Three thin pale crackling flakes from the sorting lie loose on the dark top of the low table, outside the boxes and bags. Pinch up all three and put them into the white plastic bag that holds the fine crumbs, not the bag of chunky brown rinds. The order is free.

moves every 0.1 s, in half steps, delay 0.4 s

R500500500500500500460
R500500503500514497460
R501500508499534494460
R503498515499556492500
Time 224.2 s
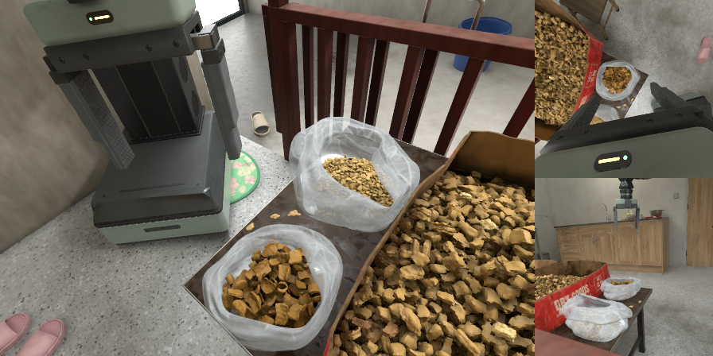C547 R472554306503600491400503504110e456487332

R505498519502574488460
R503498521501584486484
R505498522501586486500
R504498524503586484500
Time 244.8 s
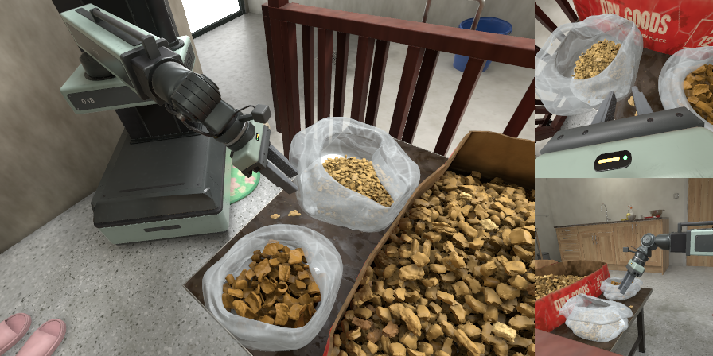C547 R499626356552585495490500400036e448569377

hold
R500502500
R500510500e502510501
R500526500e502526501
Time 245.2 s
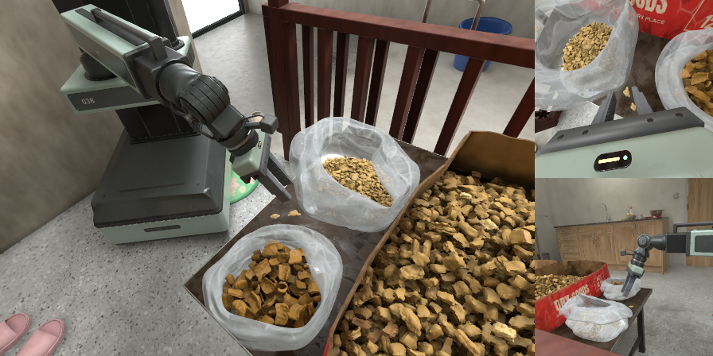C547 R498629356545589495489500401036e450569377

R500542500e503538500
R500552500e506546499
R500554500e506544499
R500548500e503544500
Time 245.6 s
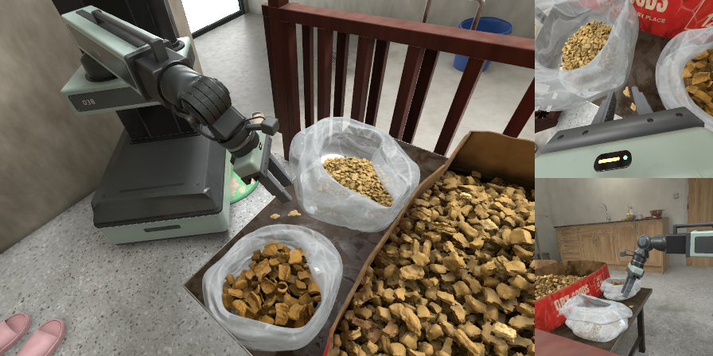C547 R498631356545589495489500401036e450571377

R500536500e497540500
R500520500e497522500
Re500504500
hold
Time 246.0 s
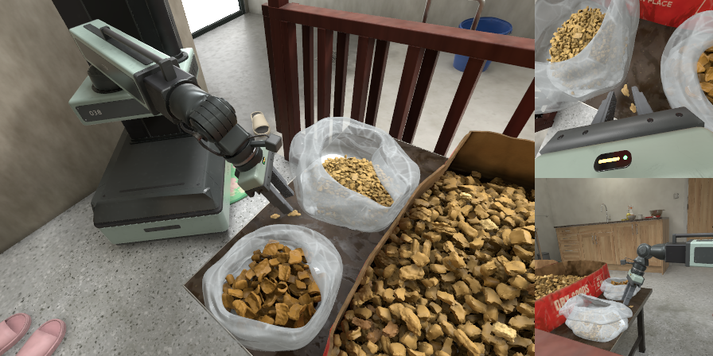C547 R498643356545589495489500401036e451582377

hold
hold
hold
hold
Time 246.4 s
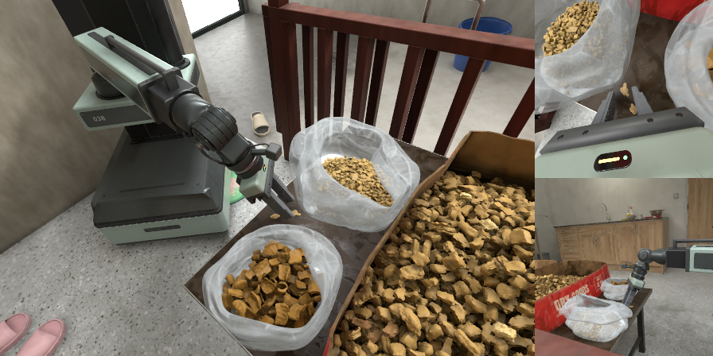C547 R498644356545589495489500401036e450584377

R521506497499500507500
R538512492500500513500
R529514496502500517500
R508512499503500515500
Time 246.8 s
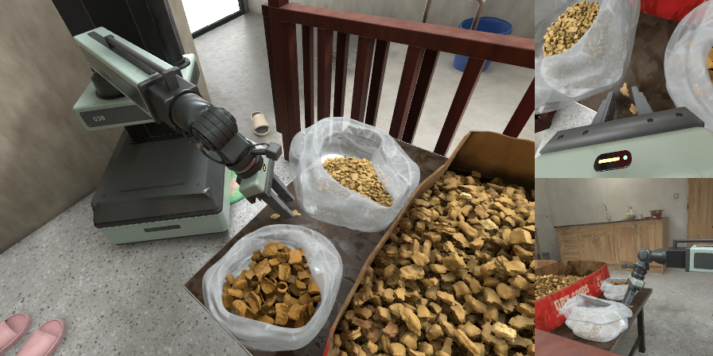C547 R498644356545589495489500401036e450584377

R502510501501500511500
R500506500501500508500
hold
R500500500
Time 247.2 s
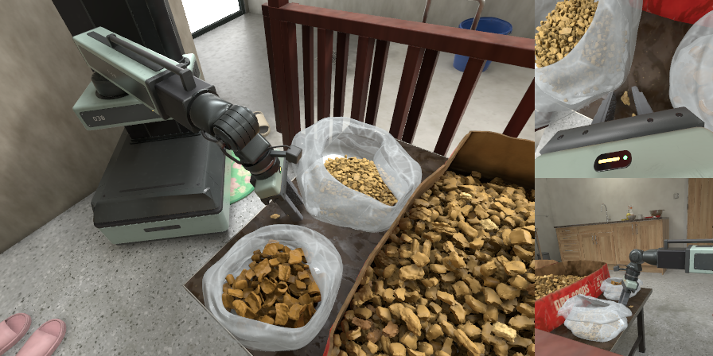C547 R503647355535594496489500401036e461584374

hold
hold
hold
hold
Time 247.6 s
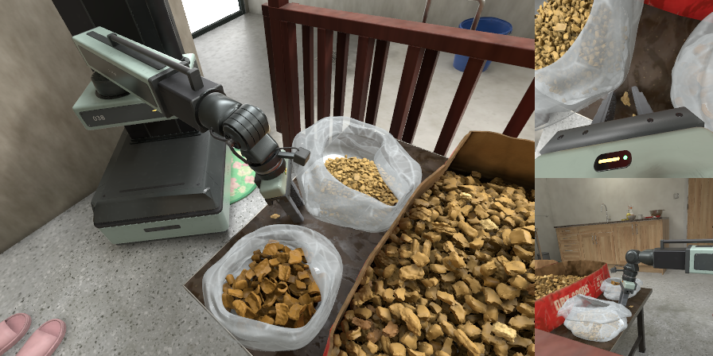C547 R503648355532595496489500401036e464584374

hold
R500502500
R500502500500500503497
R500502500500500503497
R500502500502500501497
hold
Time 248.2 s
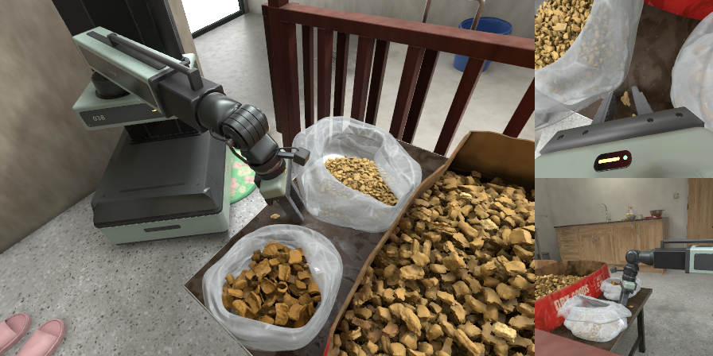C547 R503648355532595496489500401036e464584374

R500502500500500500497
R500502503502500501497
R500502500502500501497
R500502500502500501497
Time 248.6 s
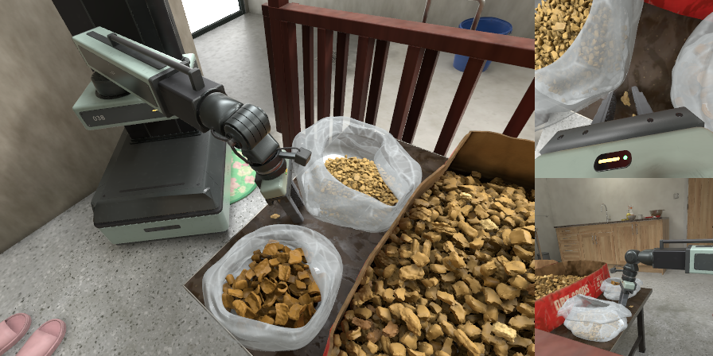C547 R503648355531595496489500401034e464584374

R502502501500500500497
R502502501500500500497
R500502500502500501497
R500502500502500501497
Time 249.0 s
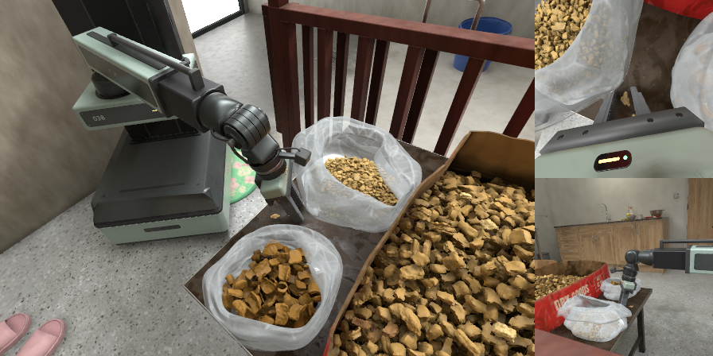C547 R503648355531595496489500401031e464584374

R500502500500500500497
R500502500500500500497
R500502500502500501497
R500502500502500501497
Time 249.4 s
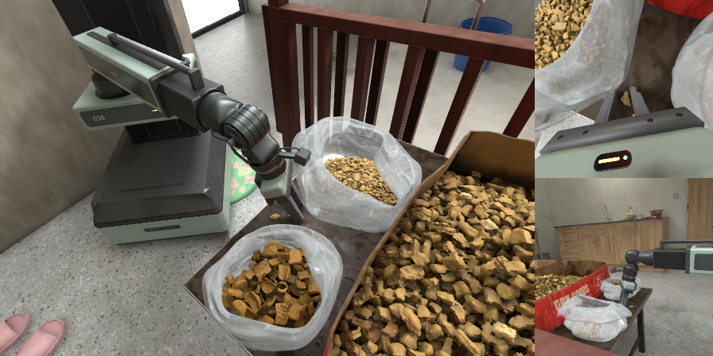C547 R503648355531595496489500401027e464584374

R502502501502500501497
hold
R502502501500500500497
R502502501500500500497
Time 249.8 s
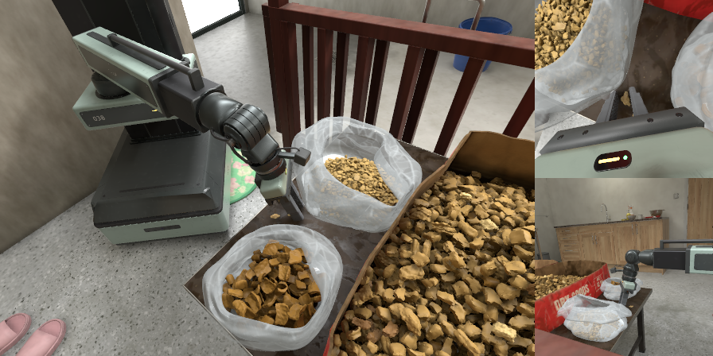C547 R503648355531595496489500401024e464584374

R500502500502500501497
R500502500502500501497
R500502500500500500497
R500502500500500500497
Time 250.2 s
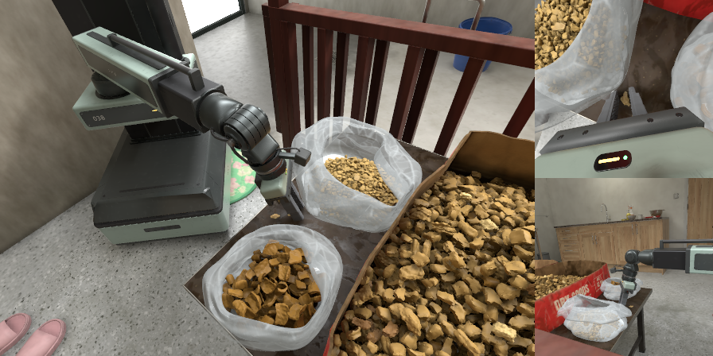C547 R503648355531595496489499401021e464584374

R500502500502500501497
R500502500502500501497
hold
R500502500500500500497
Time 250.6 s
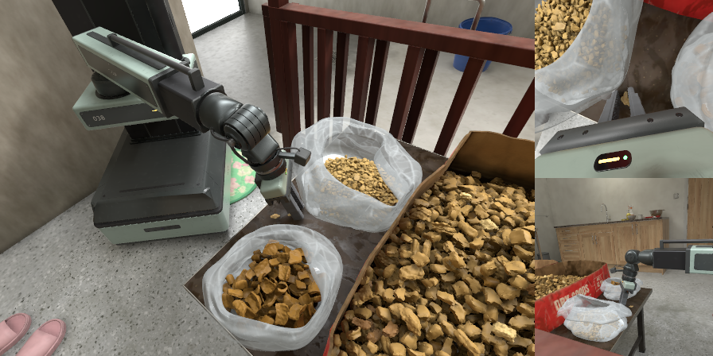C547 R503648355531595496489500401019e464584374

R500502500502500501497
R500502500502500501497
hold
hold
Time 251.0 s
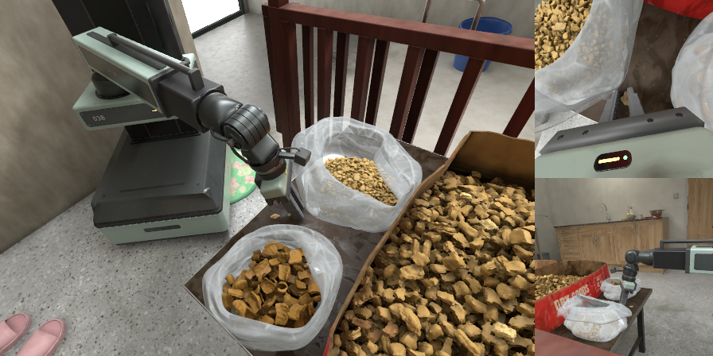C547 R503648355531595496489500401018e464584374

hold
hold
hold
hold
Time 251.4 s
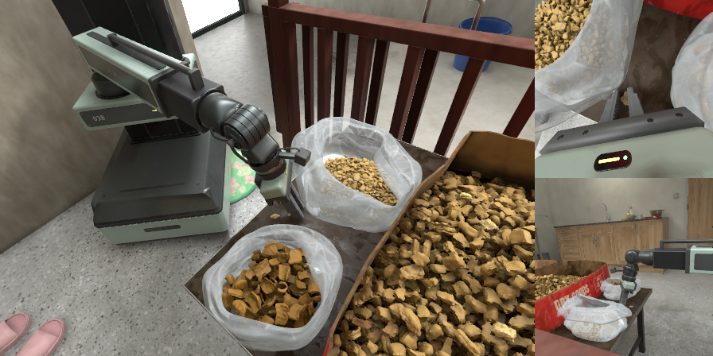C547 R503648355531595496489500401017e464584374

R497498500501500496500
R493494502499500492500
R485490503499500489500
R479490503499500489500
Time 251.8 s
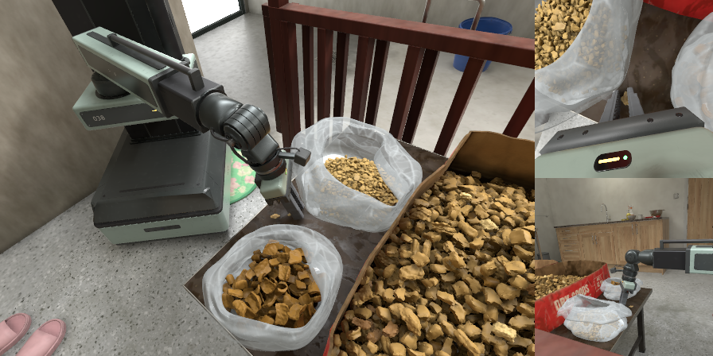C547 R503648355531595496489500401017e464584374

R483492502
hold
hold
hold
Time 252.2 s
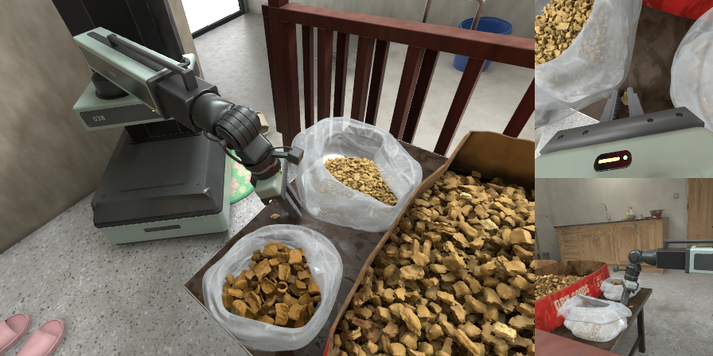C547 R501647355537593496489500401017e457584375

hold
R500492500e500492500
R500476500e500478500
R500460500e497462500
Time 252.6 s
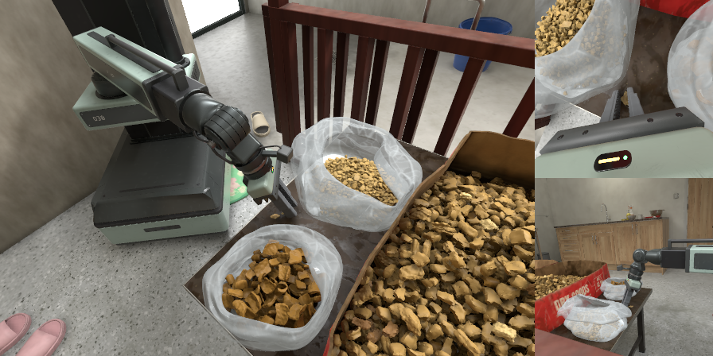C547 R499646355539592496489500401017e456584375

R500448500e494456501
R500444500e492456501
R500444500e493456502
R500452500e500456500
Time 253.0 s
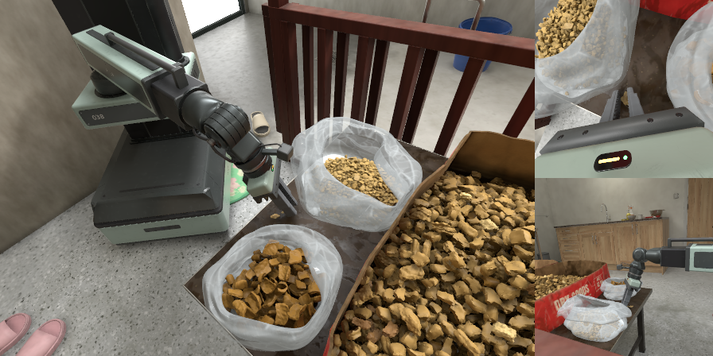C547 R499643355538592496489500401017e456580375

R500466500e507462498
hold
R500498500
hold
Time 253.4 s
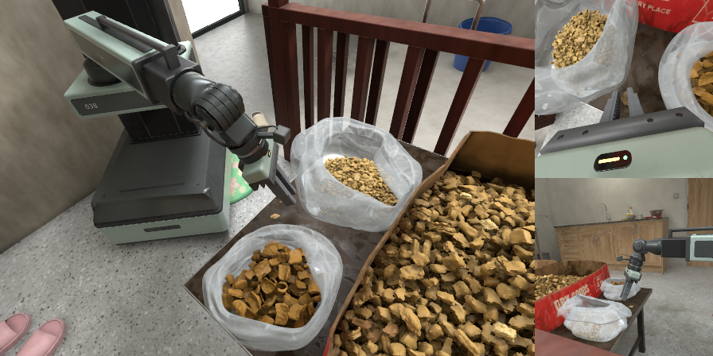C547 R499632355540592495489500401017e455570375

hold
R507490504499498492500
R516480508498498480500
R524470515497496472500
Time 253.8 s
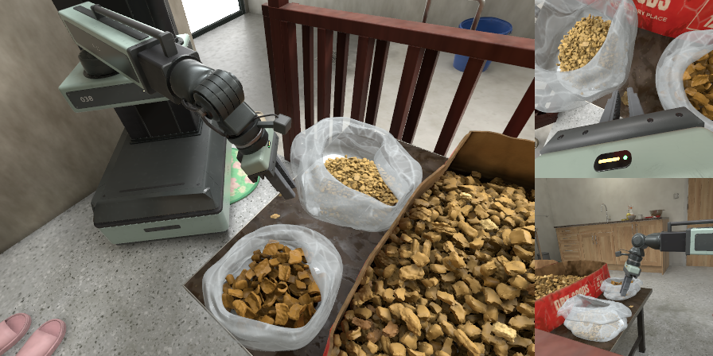C547 R499629355538592496489500401017e456567375

R535464521497494469500
R557464531497490472500
R578470541499488479500
R585486544499486492500
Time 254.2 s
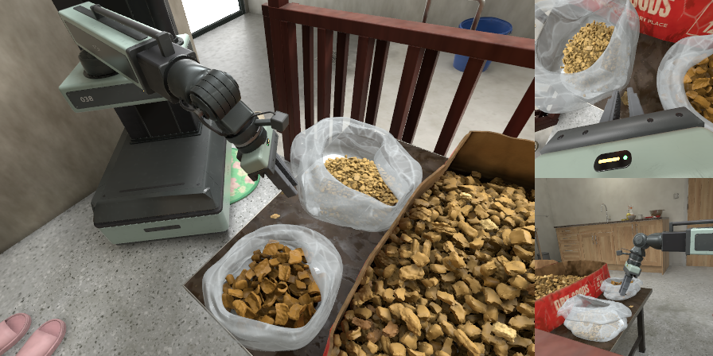C547 R502626357547588495490500401017e452567377

R585502544500486503500
R572522536500490516500
R554536529500492528500
R545540524499492533500
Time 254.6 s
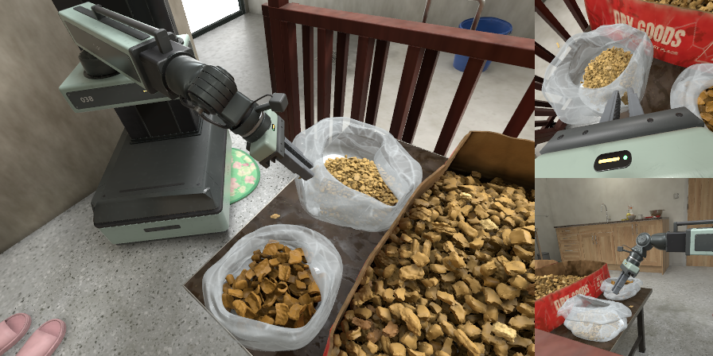C547 R517620365562579499499500400017e458567382

R540534520499494533500
R534528518499496530500
R529520516497496526500
R521514512499496520500
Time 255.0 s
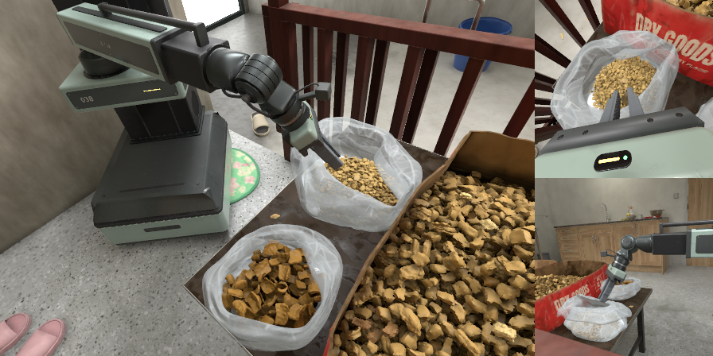C547 R530627372547588503506500400017e479567384

R515508507500498513517
R507504504
R502502501499500502500
hold
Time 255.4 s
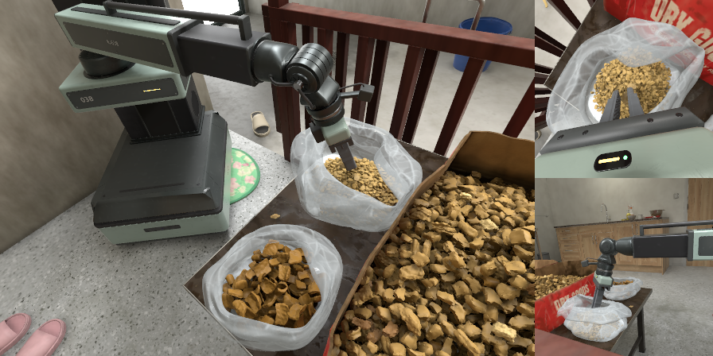C547 R536631375530595502509500400017e496567386

hold
hold
hold
hold
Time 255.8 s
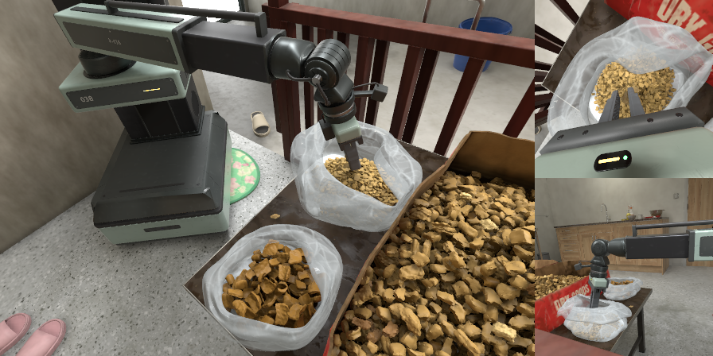C547 R538632376526597502509500400034e499567387

hold
R490494497502500491500
R478486489502502481500
R464476484502506473500
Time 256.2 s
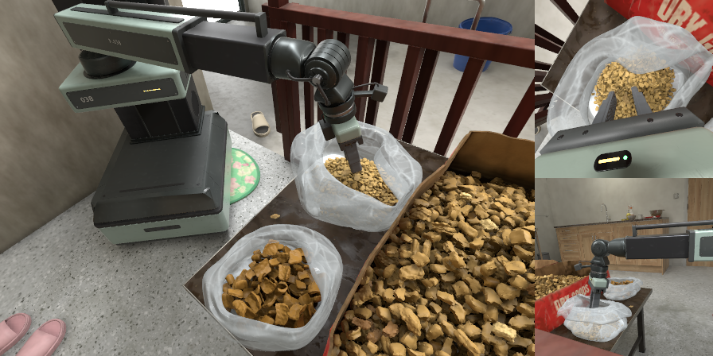C547 R538632376526597502509500400034e499567387

R460468483501506467500
R457462480502506466500
R454458477502506466500
R444458474500508469500
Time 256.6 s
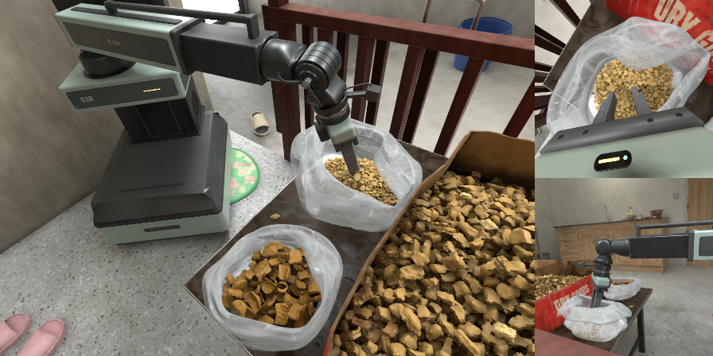C547 R534629374538593503507500400034e487567385

R430462468500510474500
R415482461500512487500
R409504456500514503500
R405518455501516514500
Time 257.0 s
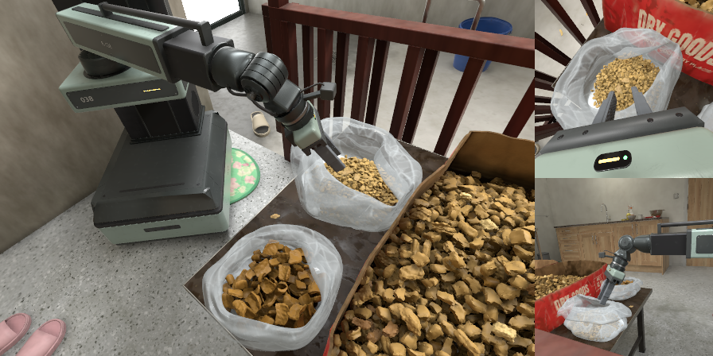C547 R523621369560580501503500400034e464567384

R406524456502518517500
R421522464502514517500
R440518472501510514500
R467510483501506508500
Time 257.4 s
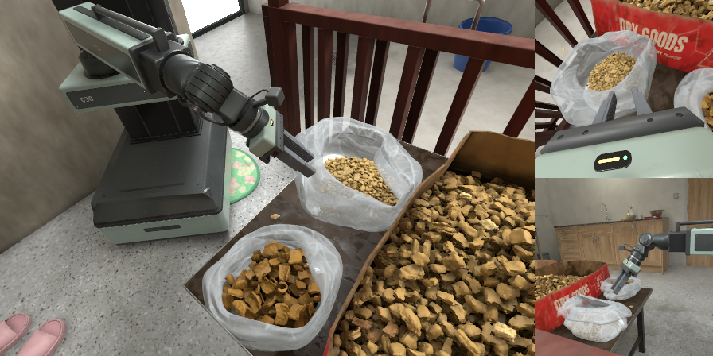C547 R504620360561579496493500400034e446567381

R489506494
hold
hold
hold
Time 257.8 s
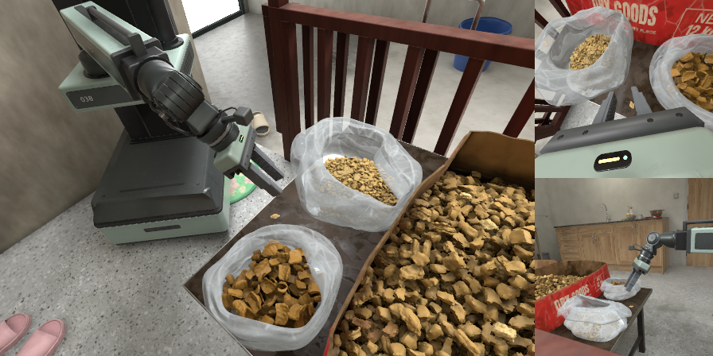C547 R491623354554584492485500401034e439567378

hold
R500508500e500508503
R500522500e499522502
R500538500e502536501
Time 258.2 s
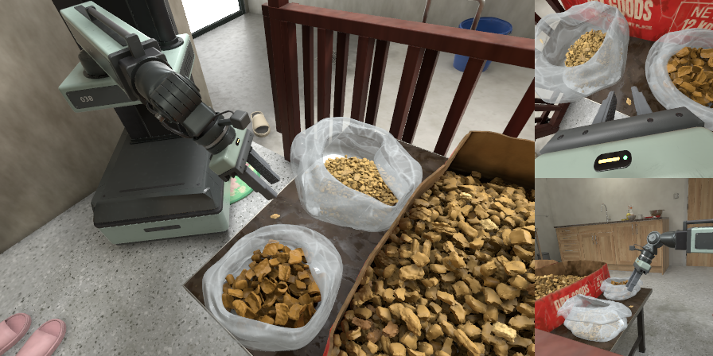C547 R491624354553584492484500401034e439567378

R500550500e504544501
R500558500e508546499
R500556500e506544499
R500552500e503544500
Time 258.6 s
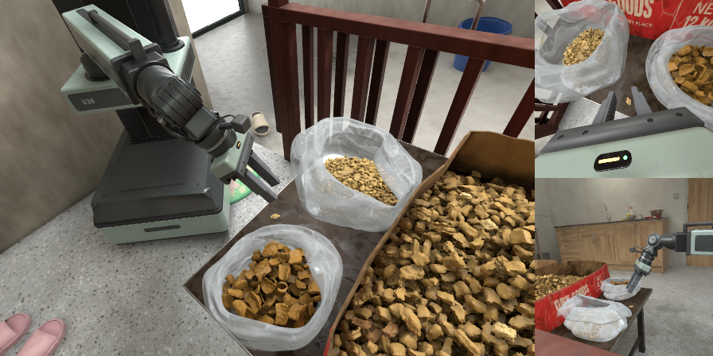C547 R491628354553584492484500401034e439572378

R500548500e499544502
R500538500e492542504
R500522500e495526503
hold
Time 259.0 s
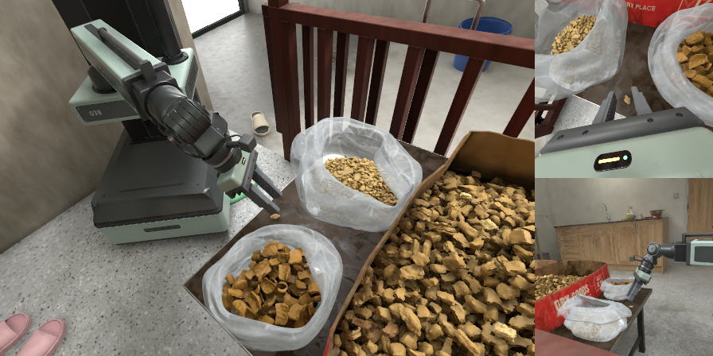C547 R491639354552585492484500401034e440582378

R500496500
hold
hold
R498510499501506508500
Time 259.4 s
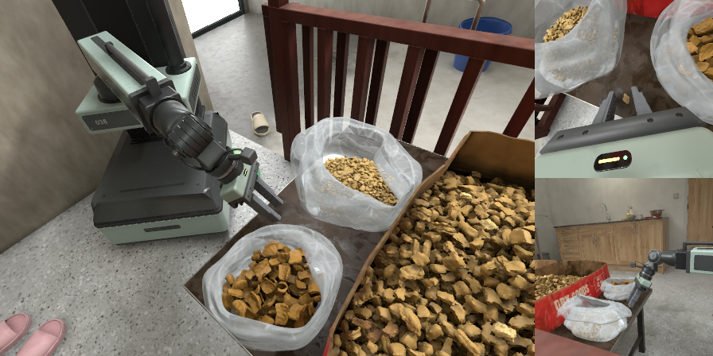C547 R491644354553584492484500401034e439588378

R498518499502510517500
R501518498503506515500
R500512500502502510500
R498506499501502506500
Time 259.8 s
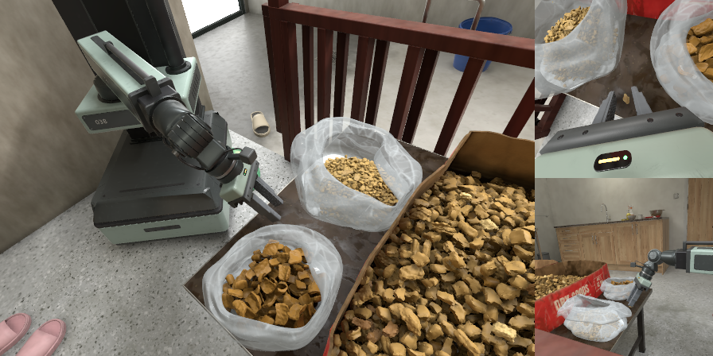C547 R491645354551585491483500402034e440587378

R500502500500500503500
hold
hold
R500500500500500500497
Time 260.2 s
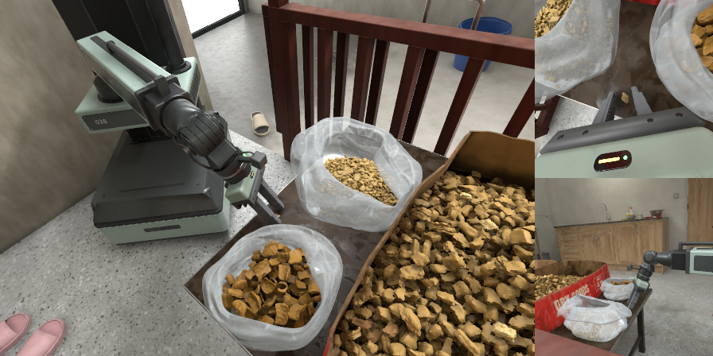C547 R491647353544589490479500402034e445588378

hold
R500500500500500500497
R500500500500500500497
hold
R500500500502500501497
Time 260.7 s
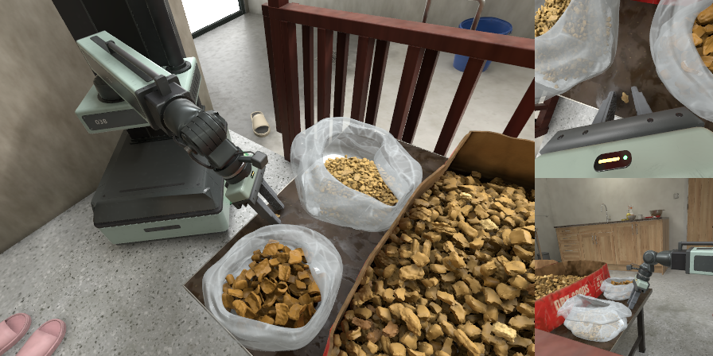C547 R491647353544589490479500402032e445587378

R500500500502500501497
R502500501500500500497
hold
R502500501502500501497
hold
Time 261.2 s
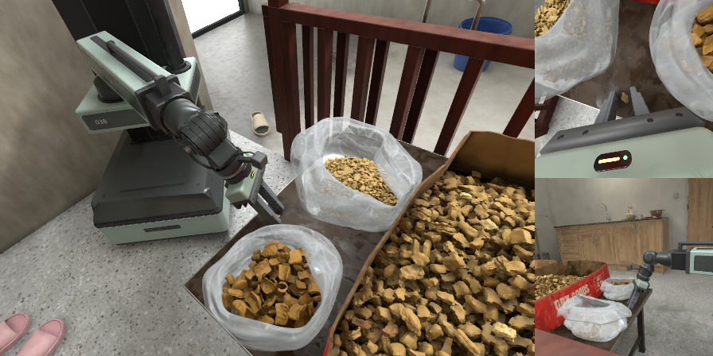C547 R491647353544589491479500402029e445587378

R502500501500500500497
hold
R502500501500500500497
hold
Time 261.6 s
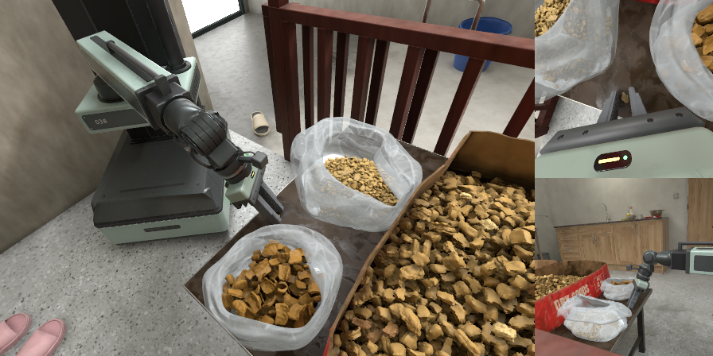C547 R491647353543590490479500402021e445587378

R500500500501498498497
hold
R501500498500500500497
hold
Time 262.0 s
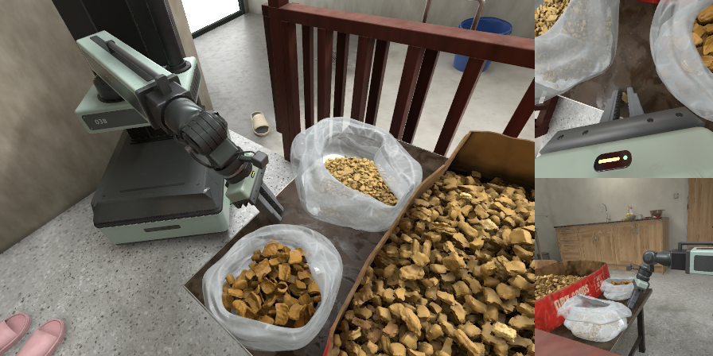C547 R491647354543590490479499402017e445587378

R500500500500500500497
hold
hold
R500496500
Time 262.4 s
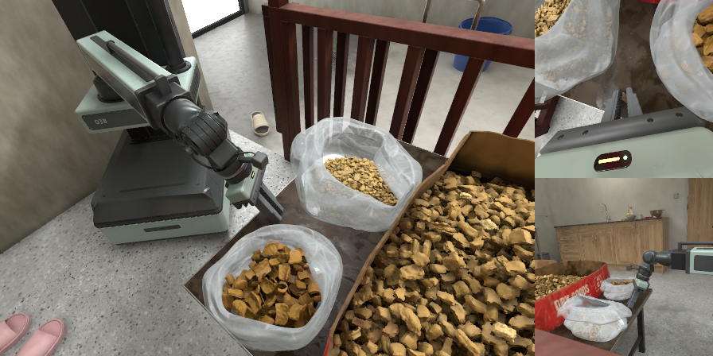C547 R491647353543590491480500402014e445587378

R500484500e499484502
R500466500e499468502
R500452500e495458503
R500442500e492454504
R500444500e492456504
R500444500e495456503
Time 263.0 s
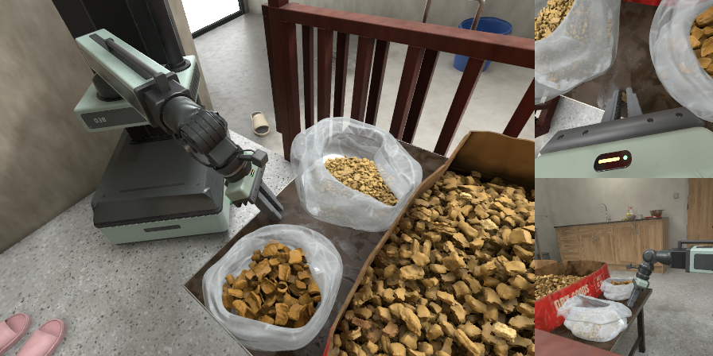C547 R491643353543590491480500402014e445584378

R500452500e502456501
R500466500e507462501
R500484500
hold
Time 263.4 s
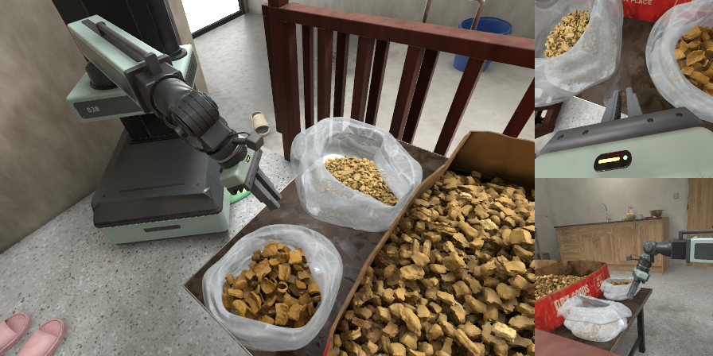C547 R491633353545589491480500402014e444574378

hold
hold
hold
R516490506498498493500
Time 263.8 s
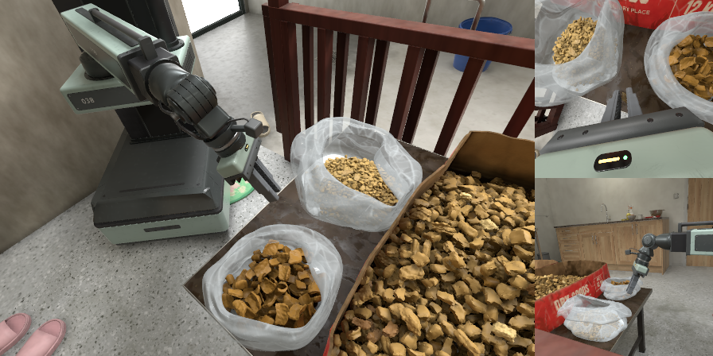C547 R491629353543590491480500402014e445569378

R534480512496494483500
R554470519495490475500
R572464526496488471500
R585466532498486475500
R591472534498484483500
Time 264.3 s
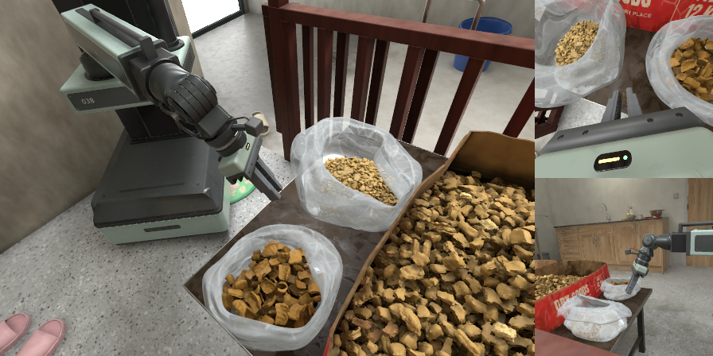C547 R496626355551586491483500402014e445569379

R593488535501484493500
R590504533500484503500
R573524524500488516500
R554536519500490526500
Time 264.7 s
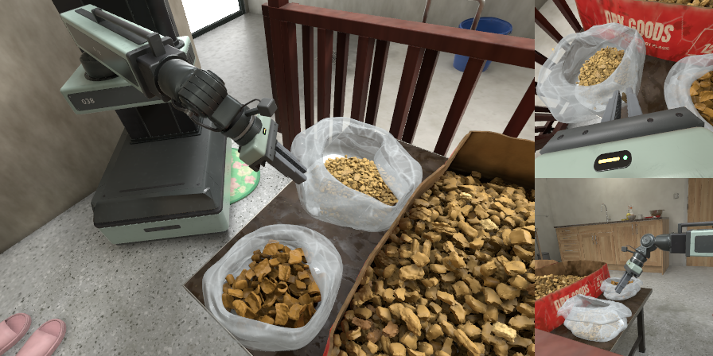C547 R511621361563577495492500400014e451569382

R541540513501494530500
R532538511500496531500
R526530509499496530500
R519522508500498526500
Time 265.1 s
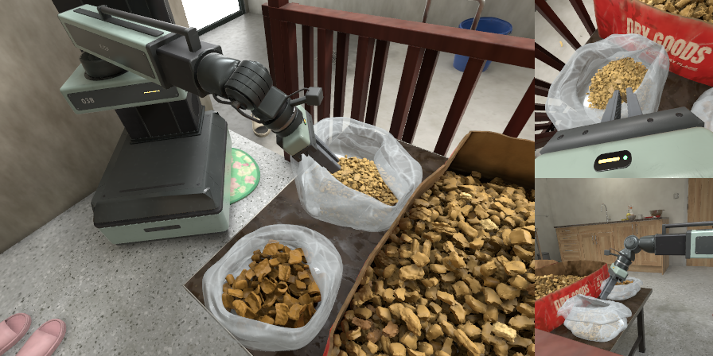C547 R528625367554584501502500400014e471569382

R513516506500498518500
R510510503500498513522
hold
R502500501
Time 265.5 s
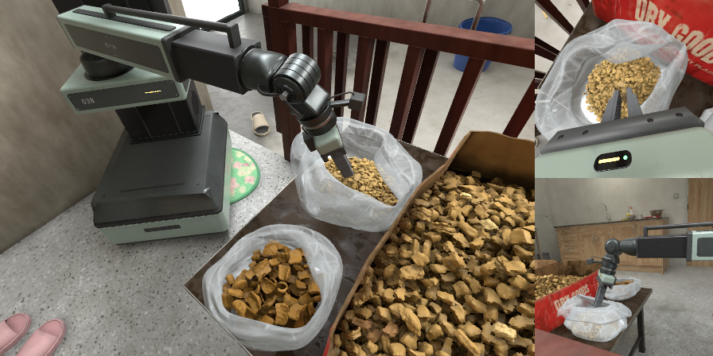C547 R534632369533594501504500400014e489569382

R500500500
R500500500500500500500
hold
R500500500
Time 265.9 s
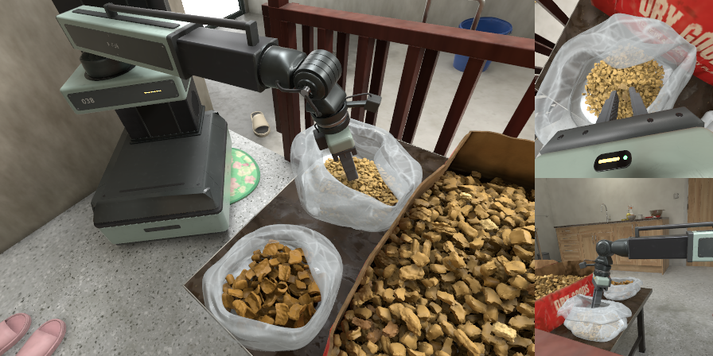C547 R535633370530596501505500400036e494569382

hold
hold
hold
hold
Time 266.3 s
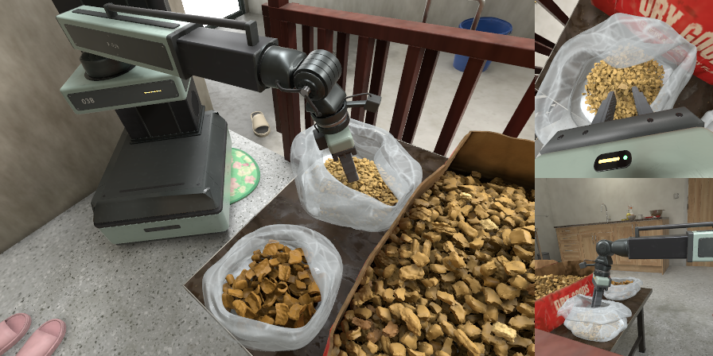C547 R535633370529596501505500400036e494569382

R500490500e500490500
R500476500e500476500
R500462500e500464500
R500452500e497458500
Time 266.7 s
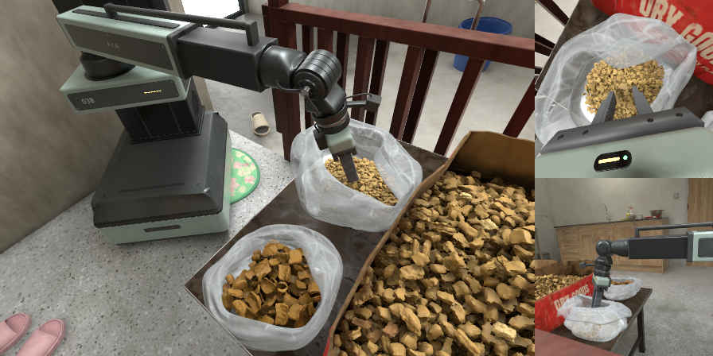C547 R535633370529596501505500400036e494569382

R500442500e492456501
R500442500e492456501
R500442500e497456500
R500448500e500456500
